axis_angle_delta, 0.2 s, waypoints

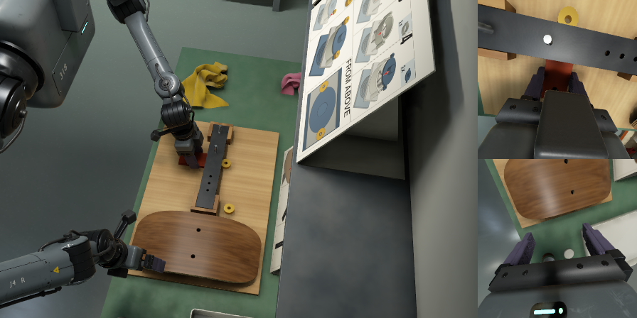R 262 -287 174, 31 27 -91, 95 -11 29, 94. L 307 139 33, 25 0 -97, 0 -100 0, 49. Base. Camera 516 -752 1349, -5 57 -82, 99 15 5

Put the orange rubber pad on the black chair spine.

right position: 0.0 0.0 0.0
left position: 1.0 0.0 0.0; rotation: 0.17 -0.97 0.18 0.1; gripper: 4.4
base: 0.0 0.0 0.0
